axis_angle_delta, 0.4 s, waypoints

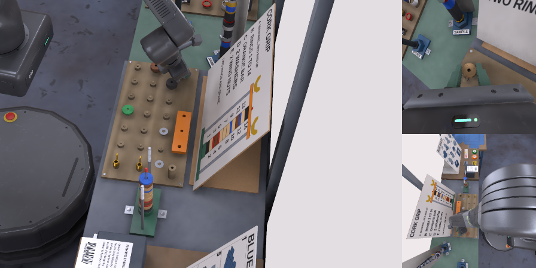R 560 90 26, 22 50 -84, 63 -73 -27, 31. Base. Camera 753 -1185 1402, -6 61 -79, 98 18 7

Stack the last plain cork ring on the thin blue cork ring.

position: 0.3 -4.2 5.3; rotation: -0.26 -0.65 -0.71 3.9; gripper: 2.6
base: 0.0 0.0 0.0
